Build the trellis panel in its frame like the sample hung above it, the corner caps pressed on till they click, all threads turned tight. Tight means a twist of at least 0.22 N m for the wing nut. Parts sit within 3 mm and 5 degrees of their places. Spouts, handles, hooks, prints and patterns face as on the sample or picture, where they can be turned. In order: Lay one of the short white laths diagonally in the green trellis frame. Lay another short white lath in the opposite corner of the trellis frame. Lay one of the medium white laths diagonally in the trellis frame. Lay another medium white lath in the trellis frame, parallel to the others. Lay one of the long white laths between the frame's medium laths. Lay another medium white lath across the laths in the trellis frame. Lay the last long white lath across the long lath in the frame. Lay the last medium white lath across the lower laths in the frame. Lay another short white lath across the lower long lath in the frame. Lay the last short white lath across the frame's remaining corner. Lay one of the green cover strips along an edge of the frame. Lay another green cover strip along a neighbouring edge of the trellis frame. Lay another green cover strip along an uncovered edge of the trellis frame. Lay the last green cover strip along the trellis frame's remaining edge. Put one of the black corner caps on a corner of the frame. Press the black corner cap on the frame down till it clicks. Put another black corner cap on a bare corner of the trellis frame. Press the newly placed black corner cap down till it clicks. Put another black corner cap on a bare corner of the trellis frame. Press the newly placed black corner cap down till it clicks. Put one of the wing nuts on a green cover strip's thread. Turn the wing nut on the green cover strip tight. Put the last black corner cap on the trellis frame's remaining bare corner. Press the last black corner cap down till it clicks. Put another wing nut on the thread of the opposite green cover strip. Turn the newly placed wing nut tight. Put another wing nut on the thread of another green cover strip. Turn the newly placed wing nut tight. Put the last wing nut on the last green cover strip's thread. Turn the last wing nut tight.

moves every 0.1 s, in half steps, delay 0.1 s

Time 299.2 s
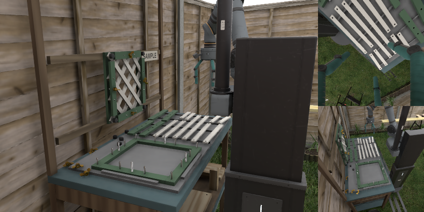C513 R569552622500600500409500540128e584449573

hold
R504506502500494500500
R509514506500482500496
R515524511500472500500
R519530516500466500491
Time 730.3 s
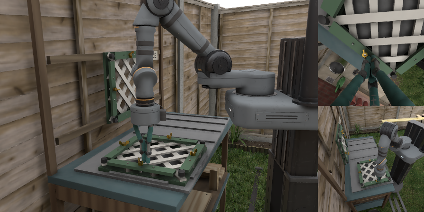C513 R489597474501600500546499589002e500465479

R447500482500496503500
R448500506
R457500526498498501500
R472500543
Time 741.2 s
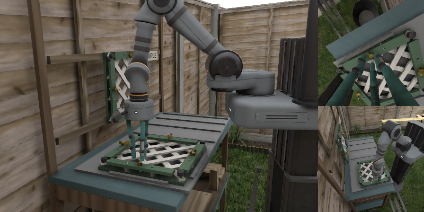C513 R483591476499600499401499513030e505462477

R502420499
R500420500500500500540
R500442500499500498540
R498464501499500498537
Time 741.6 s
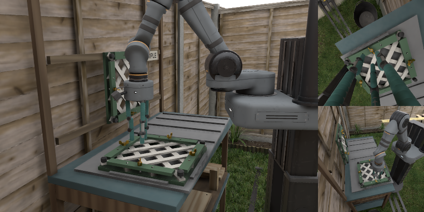C513 R484574476499600500401499513043e519452477

R498484501
hold
hold
hold
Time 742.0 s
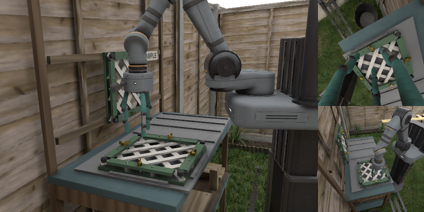C513 R484569476499600499401499513078e522450478

hold
hold
hold
hold
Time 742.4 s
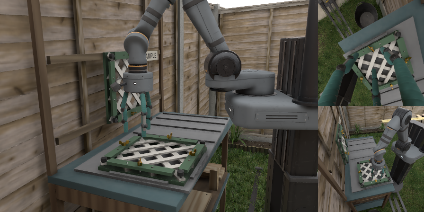C513 R484569476500600499401500513080e522450478

hold
hold
hold
hold
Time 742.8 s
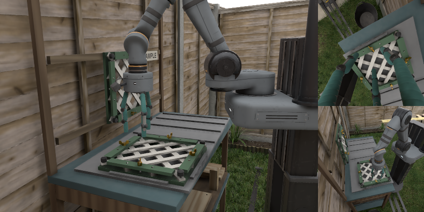C513 R484569476500600499401500513080e522450478

done
